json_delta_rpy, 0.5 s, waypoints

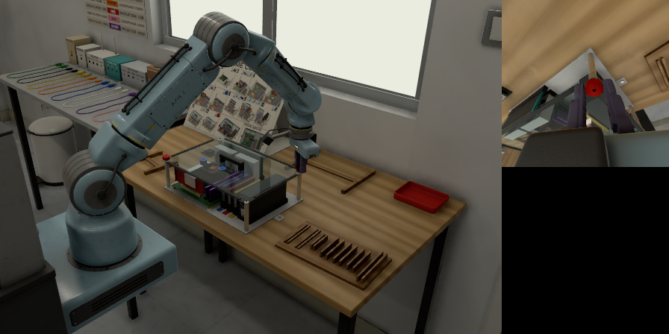R 614 -116 115, 0 0 -100, -43 -90 0, 21. Base. Camera -358 -864 742, 64 61 -46, 69 -72 0

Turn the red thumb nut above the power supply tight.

{"arm": {"position": {"x": 8.3, "y": -8.6, "z": 0.0}, "rotation": {"roll": 0.0, "pitch": -0.3, "yaw": -67.3}, "grip": 0.24}, "base": {"forward": 0.0, "left": -0.3, "turn_left": 0.0}}
